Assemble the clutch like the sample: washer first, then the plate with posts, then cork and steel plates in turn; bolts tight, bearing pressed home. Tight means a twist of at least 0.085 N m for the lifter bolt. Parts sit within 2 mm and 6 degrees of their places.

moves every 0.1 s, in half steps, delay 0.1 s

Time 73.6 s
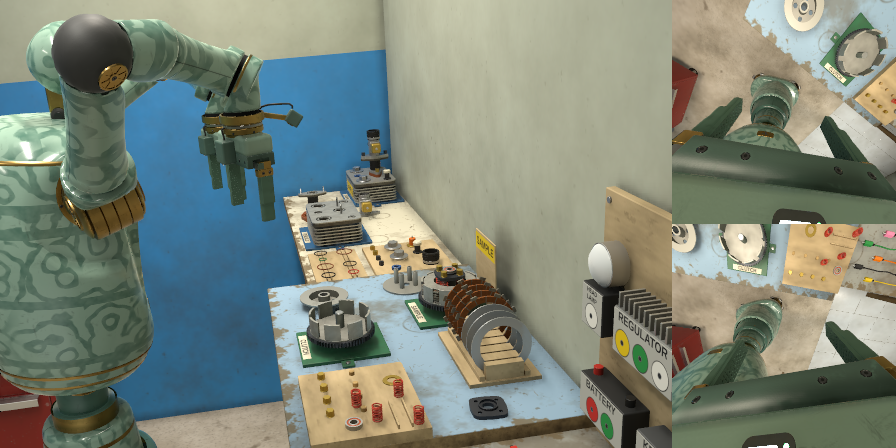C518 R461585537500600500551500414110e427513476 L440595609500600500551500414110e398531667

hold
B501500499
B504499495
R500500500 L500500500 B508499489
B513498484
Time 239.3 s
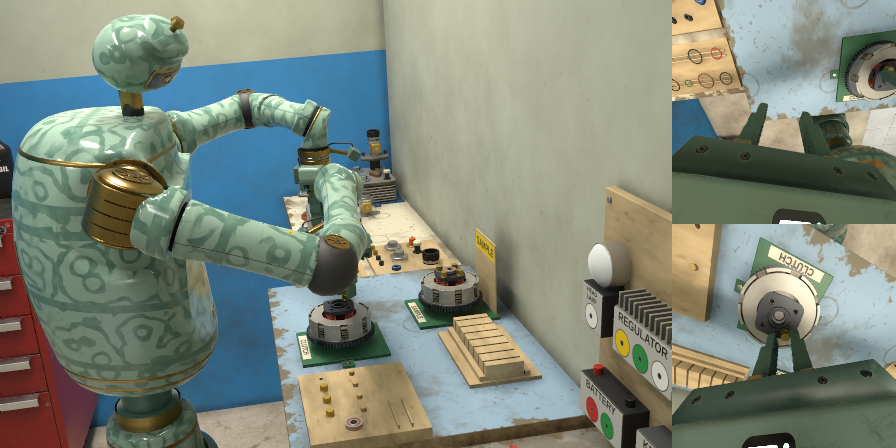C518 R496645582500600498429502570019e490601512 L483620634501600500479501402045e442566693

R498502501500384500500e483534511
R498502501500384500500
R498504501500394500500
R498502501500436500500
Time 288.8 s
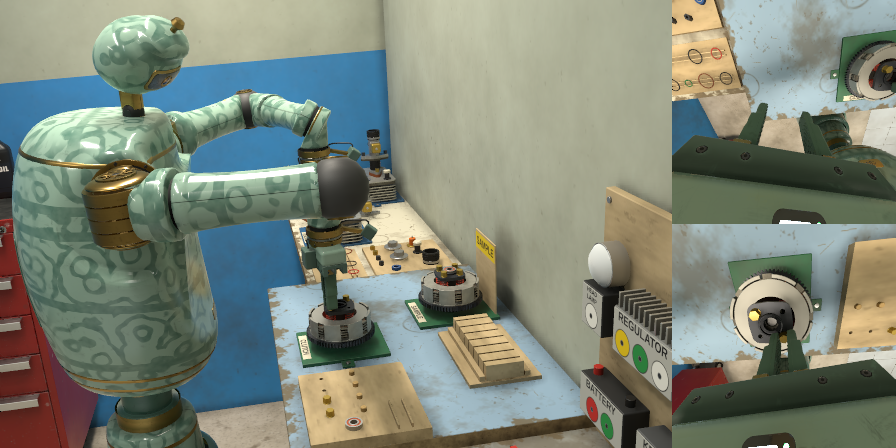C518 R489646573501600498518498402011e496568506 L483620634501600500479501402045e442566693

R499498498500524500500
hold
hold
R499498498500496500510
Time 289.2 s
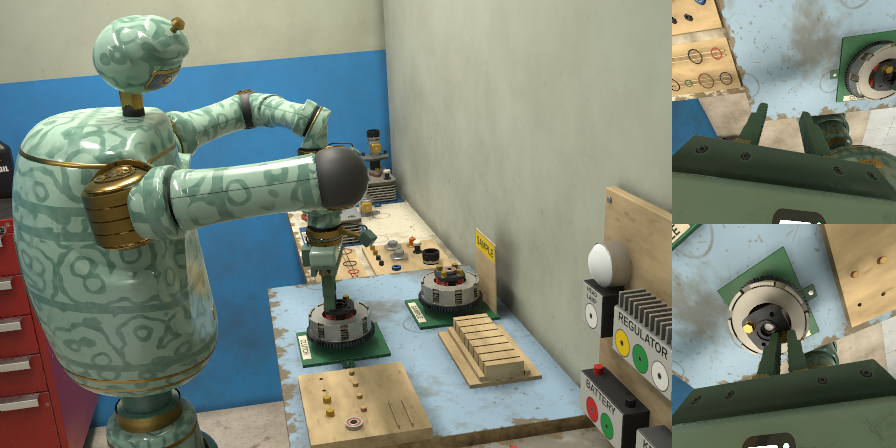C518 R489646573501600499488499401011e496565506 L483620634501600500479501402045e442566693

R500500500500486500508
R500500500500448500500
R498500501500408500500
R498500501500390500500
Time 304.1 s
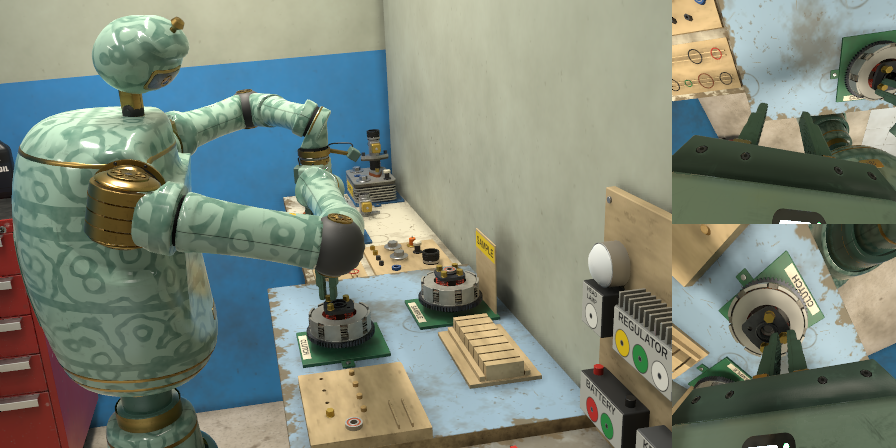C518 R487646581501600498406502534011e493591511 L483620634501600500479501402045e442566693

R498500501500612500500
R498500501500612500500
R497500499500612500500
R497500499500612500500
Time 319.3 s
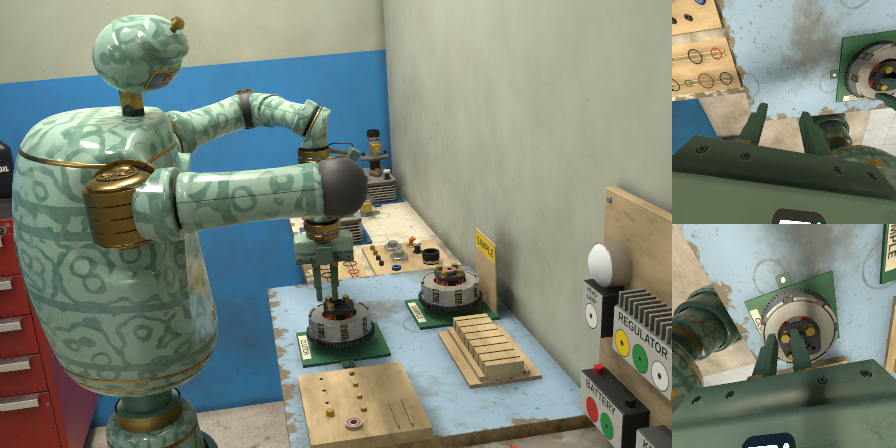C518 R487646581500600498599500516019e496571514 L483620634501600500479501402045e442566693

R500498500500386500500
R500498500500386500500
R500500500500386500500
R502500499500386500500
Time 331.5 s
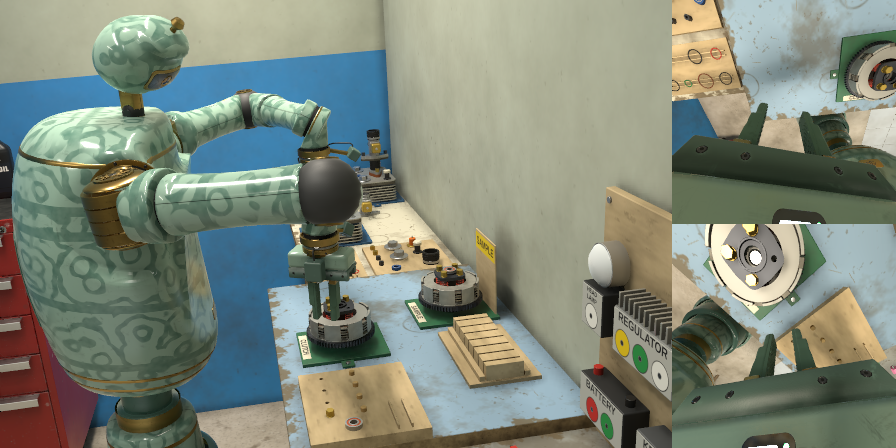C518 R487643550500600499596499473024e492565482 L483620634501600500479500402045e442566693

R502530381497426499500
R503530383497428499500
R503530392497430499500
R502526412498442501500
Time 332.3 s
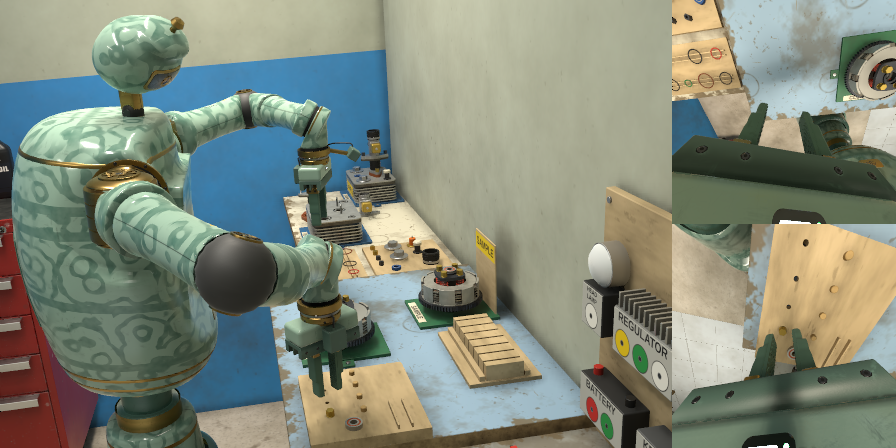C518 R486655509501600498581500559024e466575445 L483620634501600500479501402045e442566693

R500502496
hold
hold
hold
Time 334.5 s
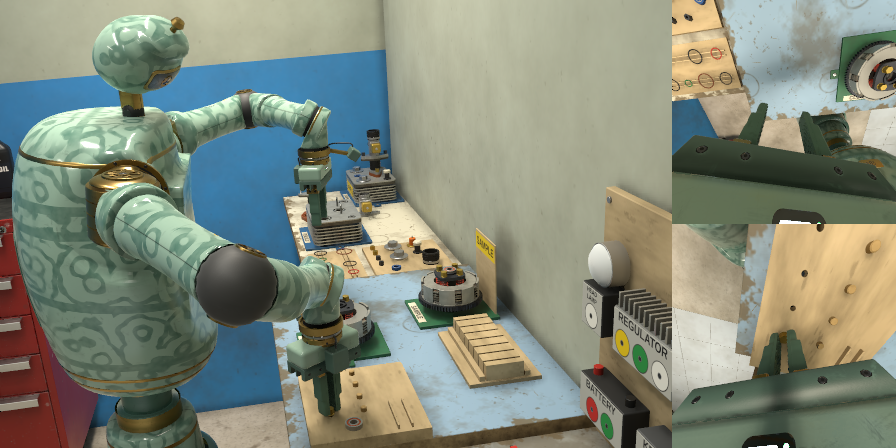C518 R486662508501600498579501561011e466579446 L483620634501600500479501402045e442566693

R500452509500488500500
R503450530498464501500
R509450560498428501500
R511454581499404503500
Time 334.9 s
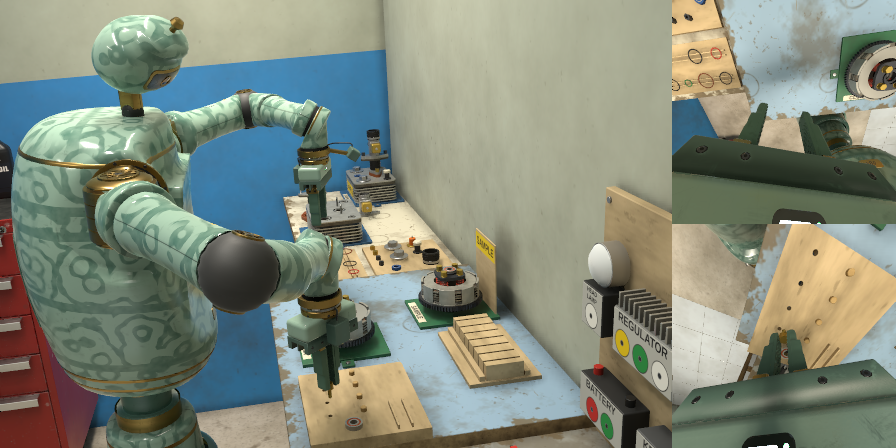C518 R487651513501600498565501576011e467575447 L483620634501600501479501402045e442566693

R511458590499392503500e567478574
R512462592501390502500
R513464594501388502500
R513468594500388500500
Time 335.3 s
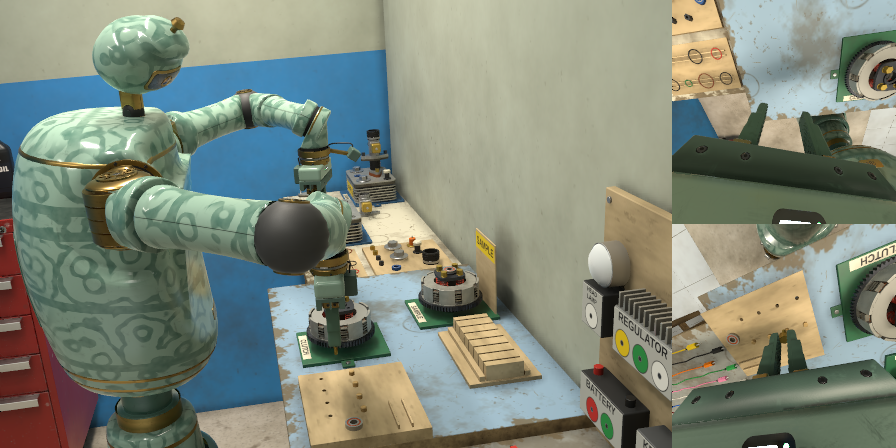C518 R490642533500600497489503599011e482571462 L483620634501600501479501402045e442566693

R511470595502388499500
R510474593503388501500
R512476592501386502500
R514484591500390500500
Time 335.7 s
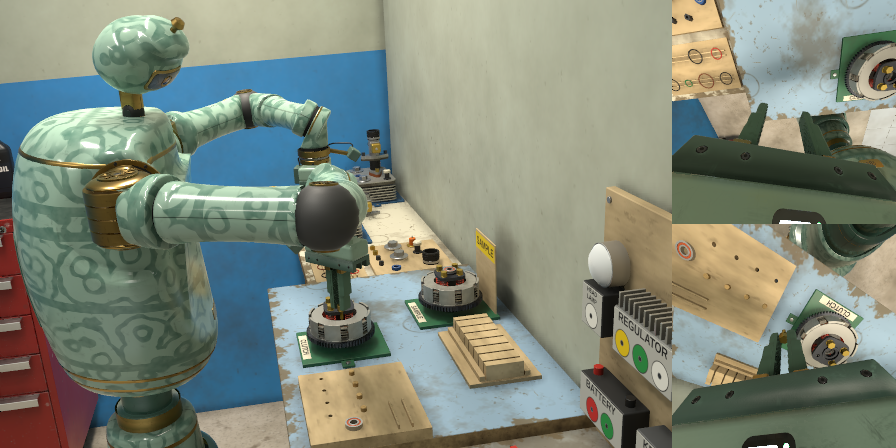C518 R494636553500600498417502556011e492571481 L483620634501600501479501402045e442566693

R515494589502394499500
R511508573503412501500
R505524547502442499500
R503530523502468499500
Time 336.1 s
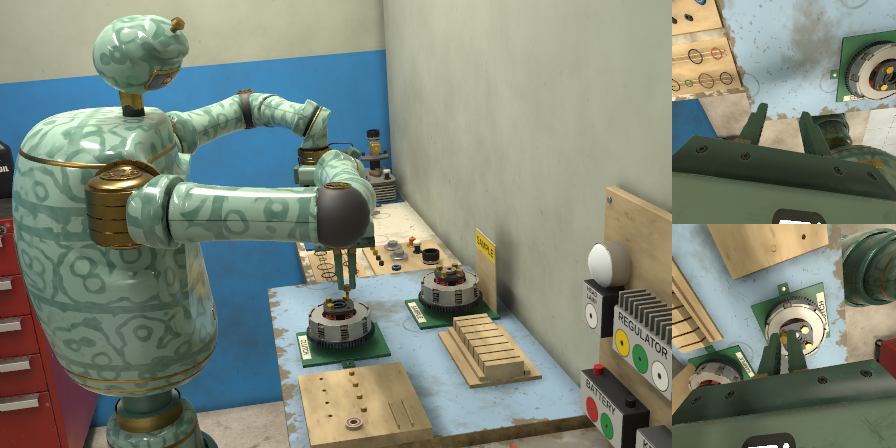C518 R497636571500600498401500488011e496577499 L483620634501600500479501402045e442566693

R504524507
R500514500
hold
hold
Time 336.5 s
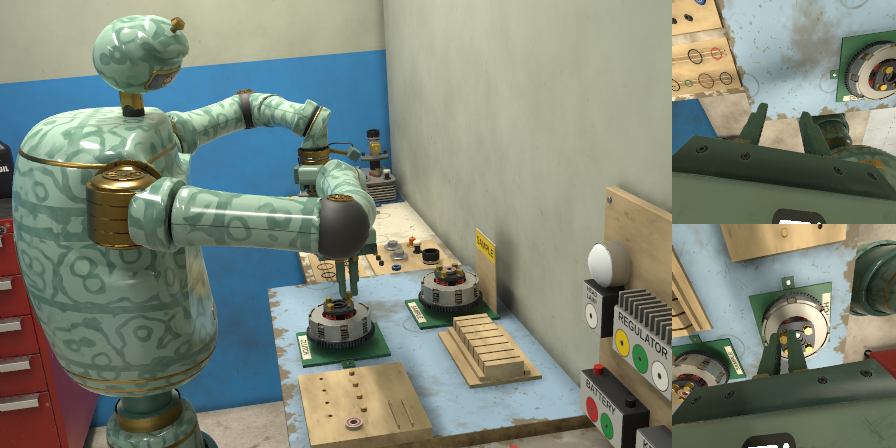C518 R497641573500600498402500479011e495582502 L483620634501600500479501402045e442566693

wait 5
R499500503
R498502505
R498504505
R497506504
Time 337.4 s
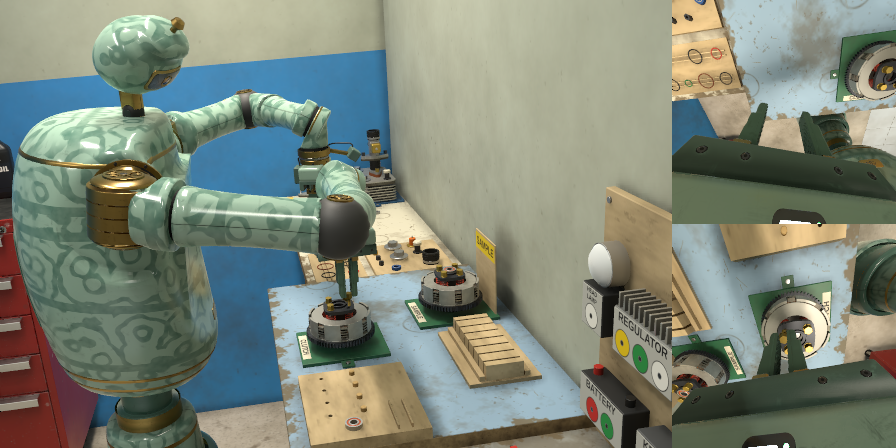C518 R497641573500600498402500479011e495582502 L483620634501600500479501402045e442566693

R496506502
R498506501
R498506501
R500508500
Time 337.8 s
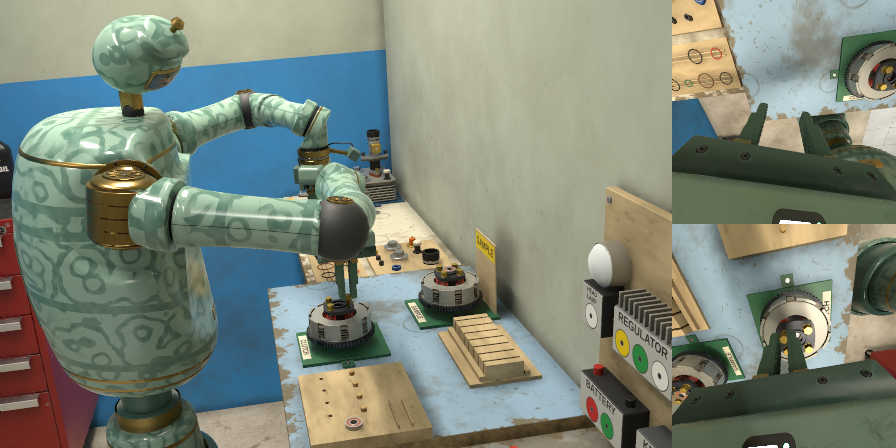C518 R497642574500600498402500479011e495583503 L483620634501600500479501402045e442566693

R500508500
R499508498
R499512498
R500510500
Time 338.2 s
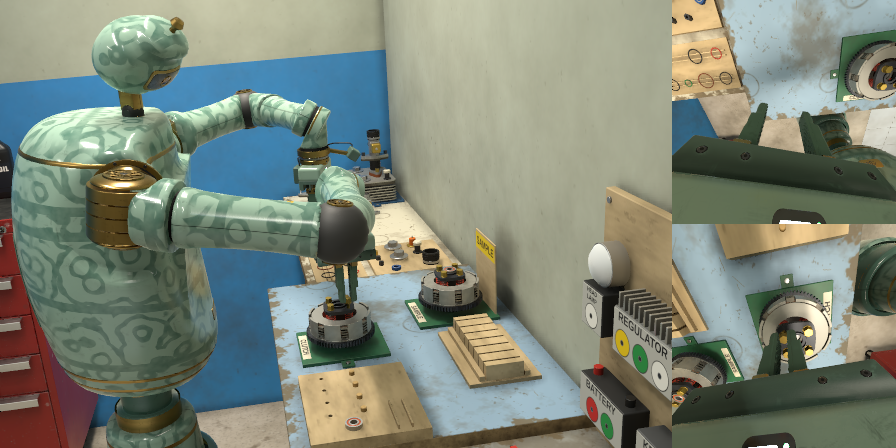C518 R497644574500600498402500479011e495584503 L483620634501600500479501402045e442566693

R500506500
R500504500
hold
hold
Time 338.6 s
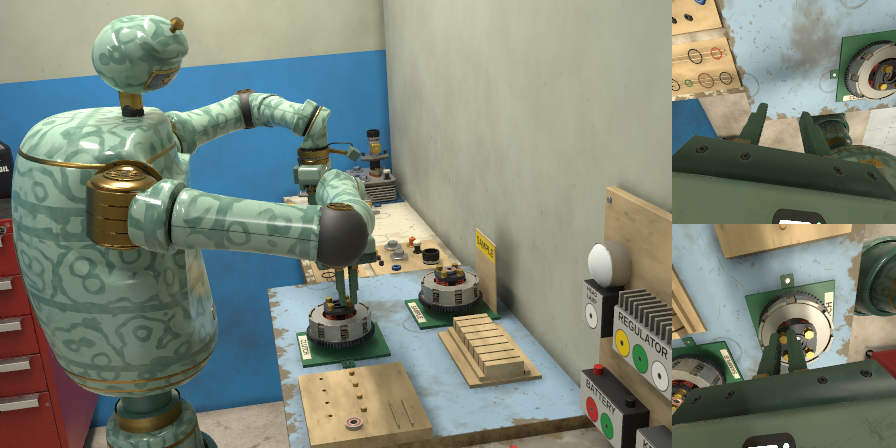C518 R497645574500600498402500479011e495585503 L483620634501600500479501402045e442566693

R498502501500548500500
R498502501500596500500
R496502502500612500500
R497502504498614501500
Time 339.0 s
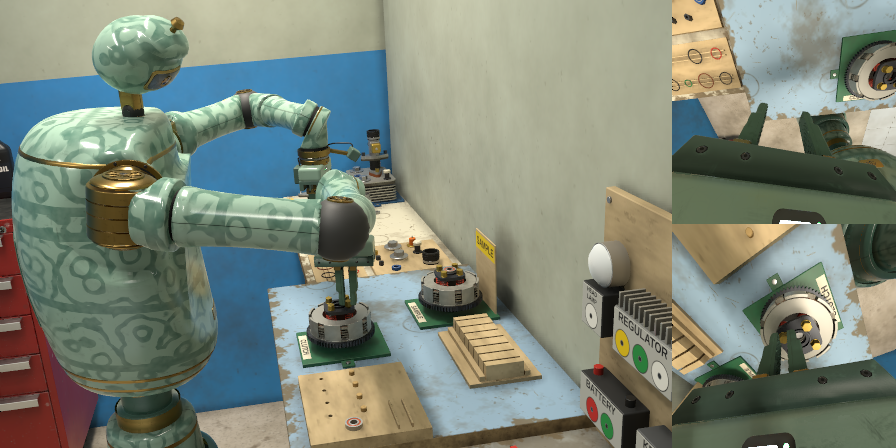C518 R497645574501600499403501524011e495583503 L483620634501600500479501402045e442566693

R497502504498616501500
R497502504500616500500
R496502502500616500500
R496502502500616500500
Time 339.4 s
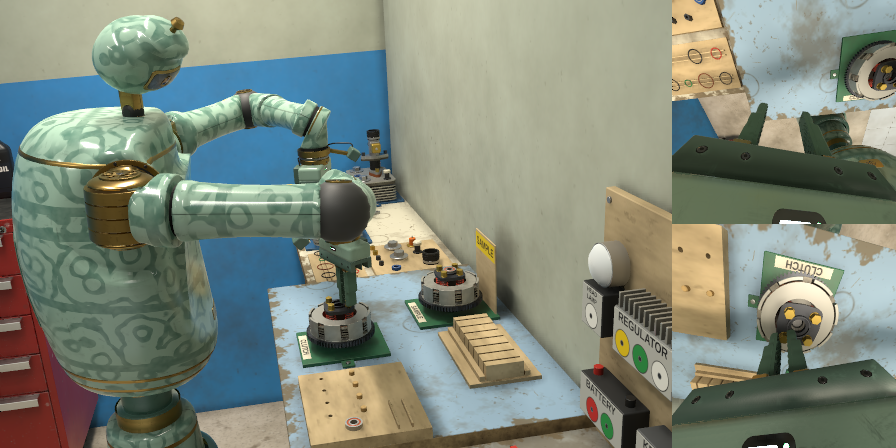C518 R497645574501600498455502589011e496577504 L483620634501600500479501402045e442566693

R496502502500614500500
R496502502500614500500
R496502502498614501500
R496502502500616500500
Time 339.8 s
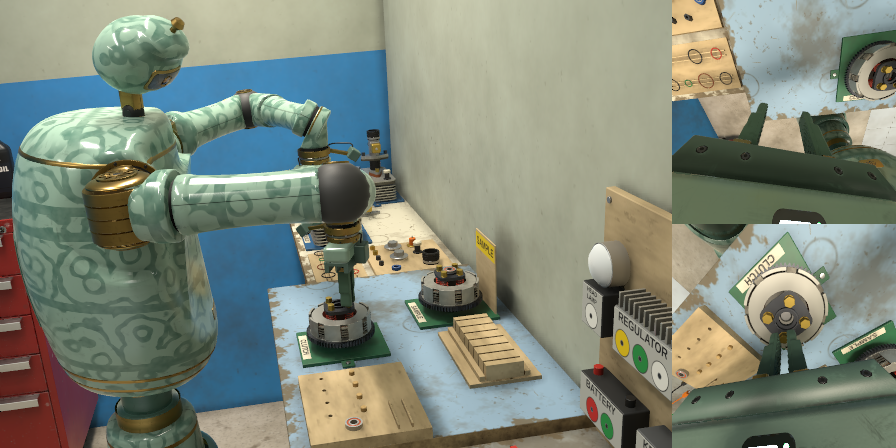C518 R497645574501600498538501592011e496570506 L483620634501600500479501402045e442566693

R496502502500616500500
R496502502500614500500e496464515
R496502502500616500500
R497502499501614502500
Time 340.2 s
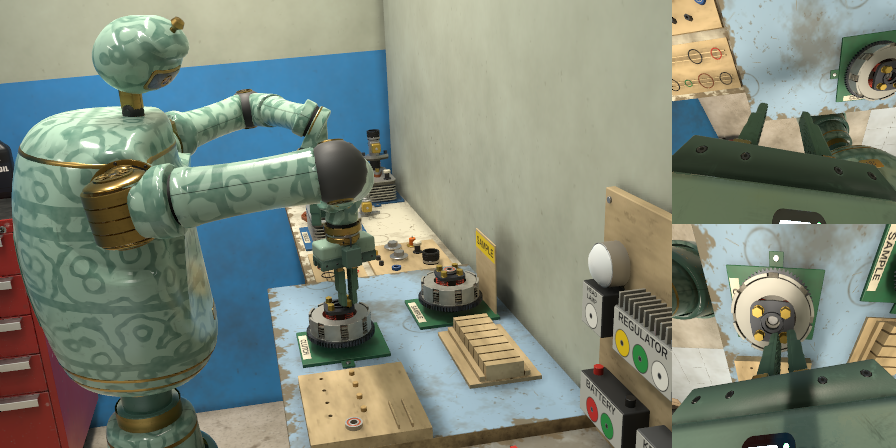C518 R497645574501600498595499531011e496563508 L483620634501600500479501402045e442566693

R497502499501616502500
R497502499498614501500
R496502500498616501500e491462522
R496502500500616500500
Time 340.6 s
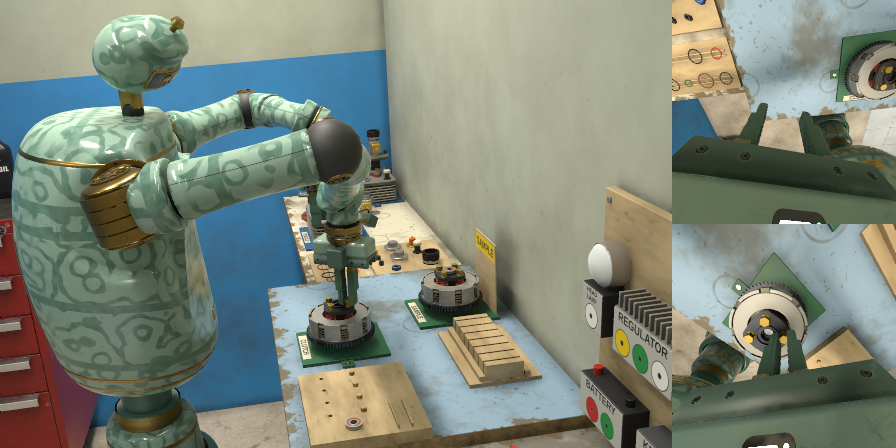C518 R497645574501600498585498447011e495556512 L483620634501600500479501402045e442566693

R496504500500614500500
R497504499498614501500
R497502499498614501500
R498502501500606500500e490480520
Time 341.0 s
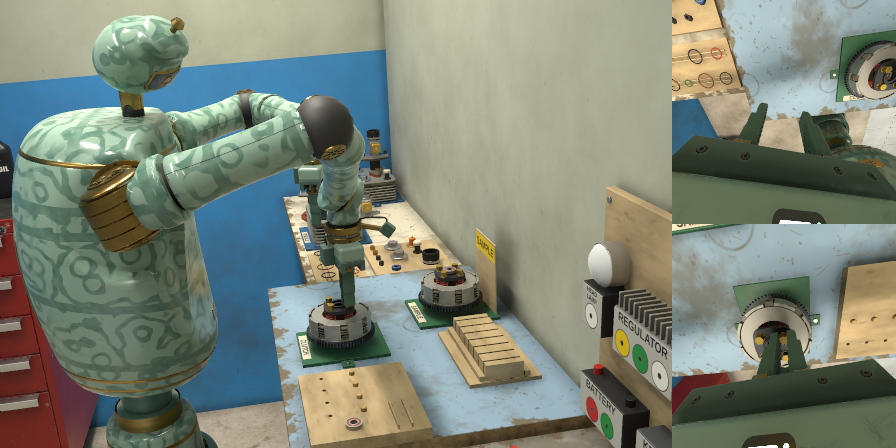C518 R498645574501600498525498403011e492548517 L483620634501600500479501402045e442566693

R498502501500566500500
R498502501500524500500
hold
hold
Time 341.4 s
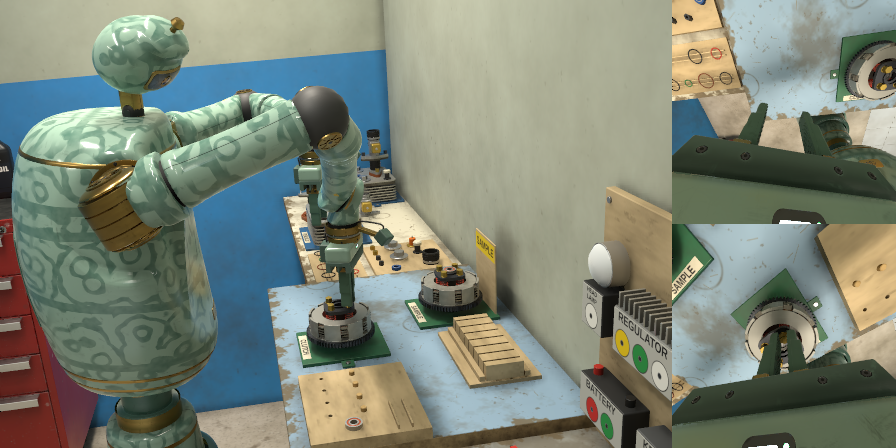C518 R498645574501600498475498403011e491545519 L483620634501600500479501402045e442566693

R497502504500498500510
R498502505500486500508
R497502504500446500500
R499498498500406500500
R498496496500388500500
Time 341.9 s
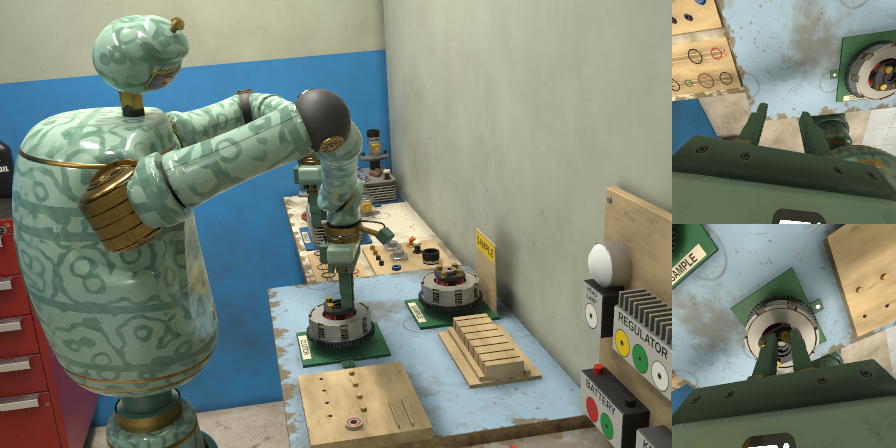C518 R497646574501600498484498401019e492547518 L483620634501600500479501402045e442566693

R501498497500386500500
R499498498501386502500
R497500499501386502500
R498500501500386500500
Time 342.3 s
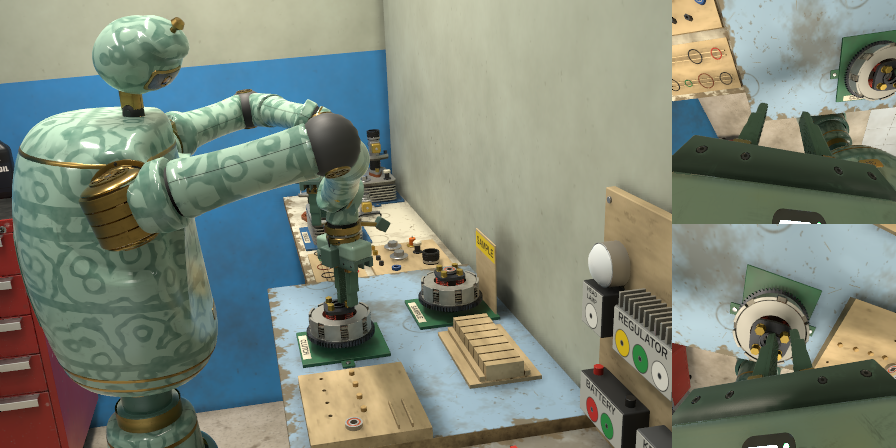C518 R497645574500600498570498429019e494555512 L483620634501600500479501402045e442566693

R498500501500386500500
R499502503500386500500
R499502503502386499500
R499502503502386499500
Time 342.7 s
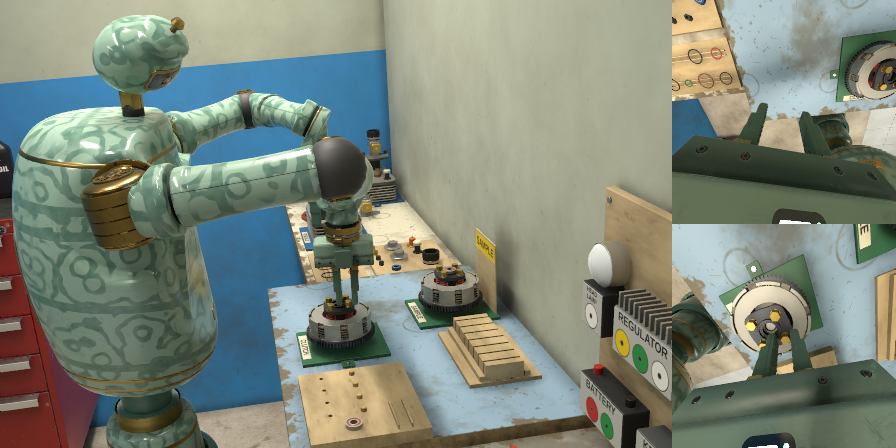C518 R497646574500600498600500508019e496563509 L483620634501600500479501402045e442566693

R497502504500384500500
R499502503500386500500
R499500503500386500500
R501500502500386500500
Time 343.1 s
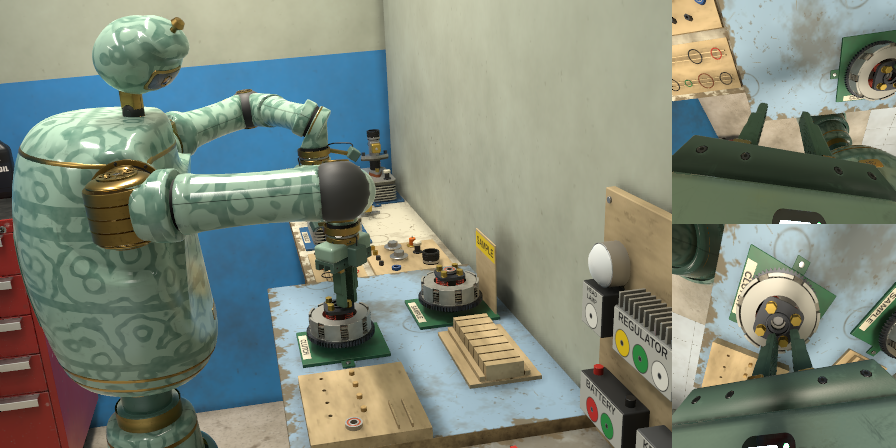C518 R497646575500600498558501582019e496571507 L483620634501600500479501402045e442566693

R503500501500384500500
R501500502502386499500
R501500502502386499500
R501498502502384499500
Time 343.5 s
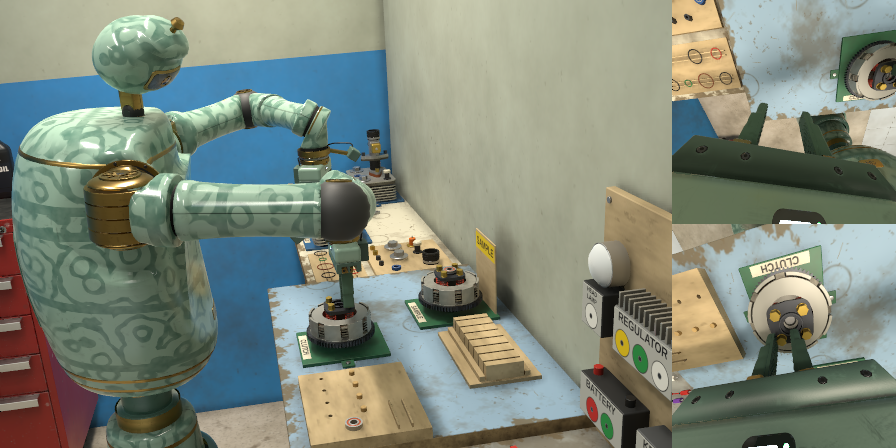C518 R497646575500600497486503599019e496578505 L483620634501600500479501402045e442566693

R500498500501384502500
R501498497500386500500
R500498496500384500500
R501496493500384500500
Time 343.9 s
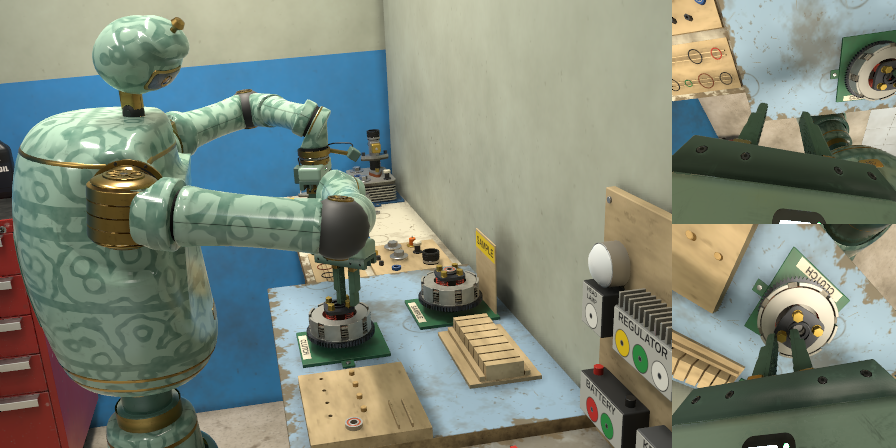C518 R497646575500600498415502553019e495584504 L483620634501600500479501402045e442566693

R501496493500394500500
R500498496500434500500
R499498498500476500488
R498500501500500500500
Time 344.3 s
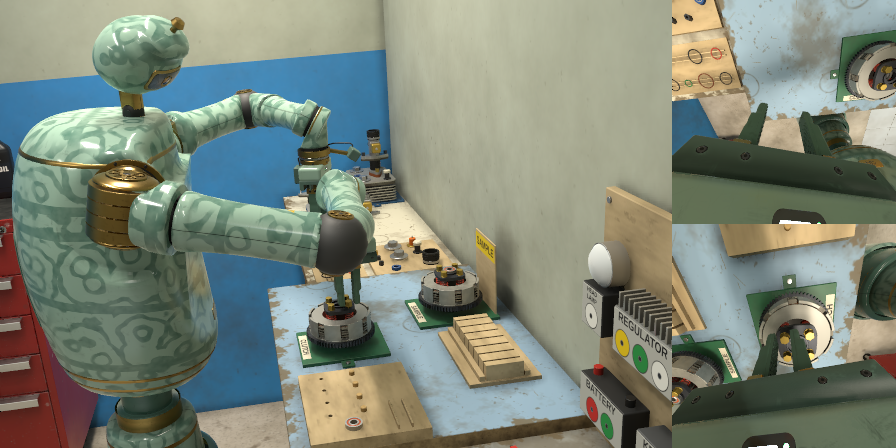C518 R497645574501600498404500473019e494588503 L483620634501600500479501402045e442566693

R498500501500514500500
R499502503500552500500
R498502505500594500500
R497504508500612500500
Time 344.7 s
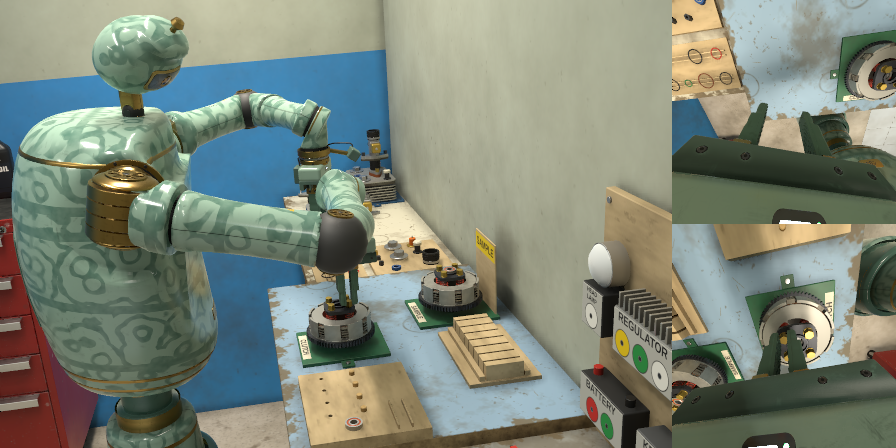C518 R497645574501600498402500480011e494587503 L483620634501600500479501402045e442566693

R498506510502616499500
R496506511502616499500
R496506511502616499500
R496508511502618499500
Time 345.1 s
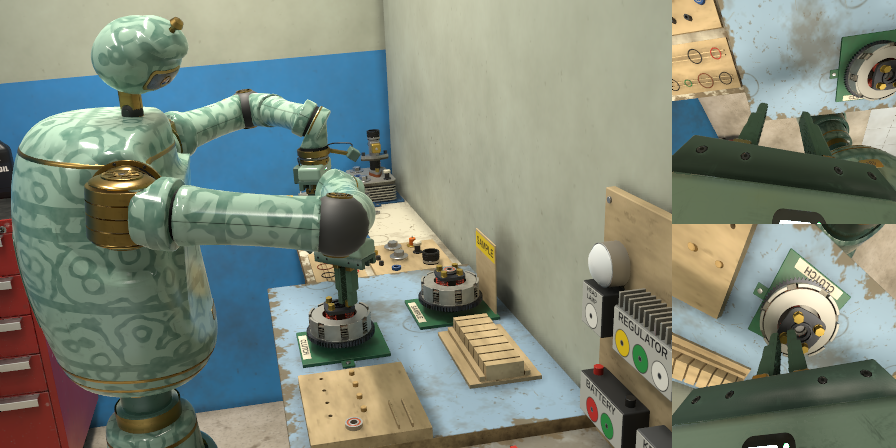C518 R497645574501600497426503567011e495581504 L483620633501600501479501402045e442566693

R496508511503616501500
R497508508503616501500
R497506508503616501500
R496506506502616499500
